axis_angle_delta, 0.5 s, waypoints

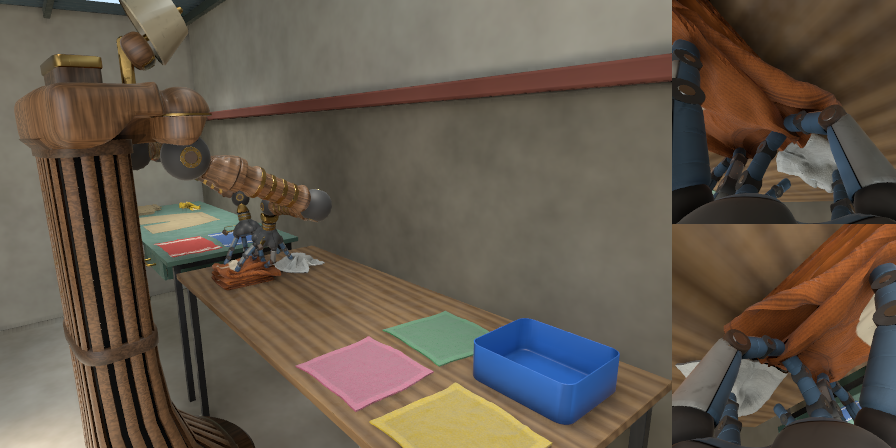R 567 226 65, 1 30 -95, 4 95 30, 1, tips 0 -12 173, 131 0 168, 0 9 171, -129 0 171. L 578 349 63, -1 -29 -96, 5 95 -29, 2, tips 0 13 173, 131 0 170, 0 -8 171, -130 0 170. Base. Camera -379 -1419 649, 62 75 -22, 77 -64 -4

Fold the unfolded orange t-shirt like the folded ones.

right position: 0.0 0.2 -0.1; rotation: 1.00 -0.03 0.00 2.5; gripper: 0.0; thumb: 0.0 0.9 -0.5; index: -1.3 0.0 0.8; middle: 0.0 -1.5 -0.9; ring: 0.1 0.0 0.0
left position: 0.0 -0.3 -0.1; rotation: -1.00 0.03 0.02 2.9; gripper: 0.0; thumb: 0.0 -1.2 -0.5; index: -0.1 0.0 0.1; middle: 0.0 1.4 -0.8; ring: 1.2 0.0 0.7
